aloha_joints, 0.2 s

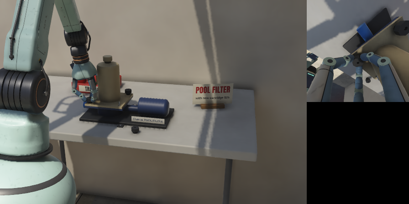R joints -17 14 121 -18 34 89, 381 87 850, 7 -11 -99, 54 -83 13, 20, tips 0 -18 145, 17 6 145, -14 12 146. Torso joints 192. Base. Camera -736 -735 1389, 83 41 -38, 44 -90 -1
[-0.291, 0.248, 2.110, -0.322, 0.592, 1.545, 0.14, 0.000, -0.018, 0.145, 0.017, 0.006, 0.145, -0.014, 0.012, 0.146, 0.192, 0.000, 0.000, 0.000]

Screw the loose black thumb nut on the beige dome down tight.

[-0.293, 0.247, 2.110, -0.325, 0.595, 1.554, 0.04, 0.001, 0.002, 0.134, -0.018, 0.001, 0.124, 0.009, -0.014, 0.124, 0.192, 0.000, 0.000, 0.000]
